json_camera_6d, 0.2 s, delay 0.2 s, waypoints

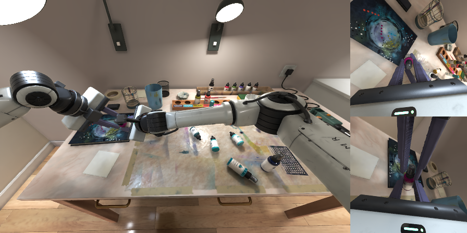R -227 38 534, -68 8 73, 18 -94 27, 32. L -236 23 487, 23 31 92, 56 -82 13, 31. Base. Head -2 42. Camera 459, 0 -74 -67
{"right": {"position": [-0.227, 0.038, 0.534], "rotation": [-0.709, -0.317, -0.630, 0.178, -0.945, 0.275], "gripper": 0.032}, "left": {"position": [-0.236, 0.023, 0.487], "rotation": [-0.797, -0.483, 0.362, 0.557, -0.820, 0.133], "gripper": 0.031}, "base": [0.000, 0.000, 0.000], "head": [-0.034, 0.732]}

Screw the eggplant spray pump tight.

{"right": {"position": [-0.227, 0.038, 0.534], "rotation": [-0.710, -0.314, -0.630, 0.173, -0.945, 0.276], "gripper": 0.025}, "left": {"position": [-0.246, 0.006, 0.445], "rotation": [-0.796, -0.482, 0.366, 0.557, -0.820, 0.131], "gripper": 0.040}, "base": [0.001, 0.000, 0.000], "head": [-0.018, 0.721]}
